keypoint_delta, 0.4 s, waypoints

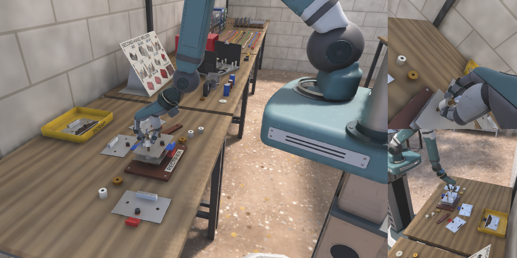R -135 443 719, -3 100 1, -97 -3 25, 14, tips 16 33 124, 24 62 126, 7 60 125. Base. Camera 552, 1 49 87, 100 -2 0

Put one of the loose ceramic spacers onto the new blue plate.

R499522500489500503515500497t501510497i499493498m499495498 B499500500
